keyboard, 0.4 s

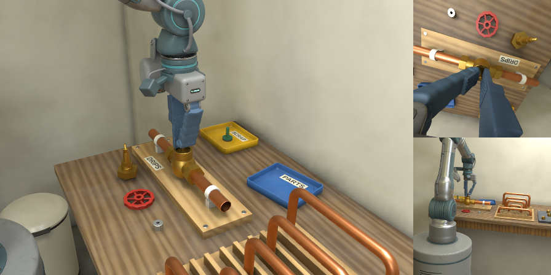R -46 364 688, 1 100 0, -49 1 87, 7. Camera 458, 0 46 89, 100 0 0

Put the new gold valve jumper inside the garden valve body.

> f2 z9
